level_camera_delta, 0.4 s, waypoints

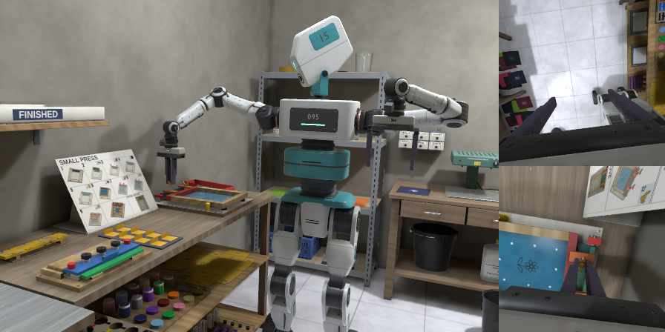R -365 388 1935, 0 100 0, -91 -1 40, 17. L 482 196 1375, 0 100 0, -92 0 39, 128. Base. Camera 1275, 0 15 99, 100 -3 0

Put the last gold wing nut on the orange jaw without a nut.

R499513494498501500483 B500500500
